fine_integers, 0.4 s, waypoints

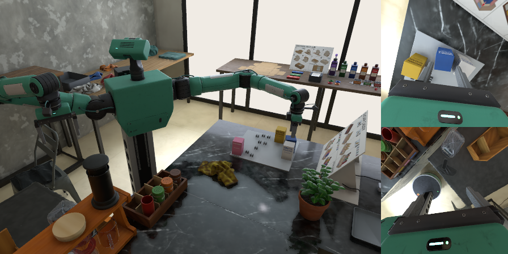R 384 -427 356, 0 0 -100, 0 -100 0, 110. L 572 658 128, 0 -1 -100, 74 -68 1, 57. Base. Camera 1383 -400 863, -77 41 -49, 49 87 -3
38384,-42730,35572,-31414,-5,32,11000,57236,65764,12801,28674,12626,-2,5672,0,0,0

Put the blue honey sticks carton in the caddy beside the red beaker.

38390,-42751,35564,-31410,-3,32,11000,57096,65680,8678,28669,12476,-102,5672,0,-12,-3
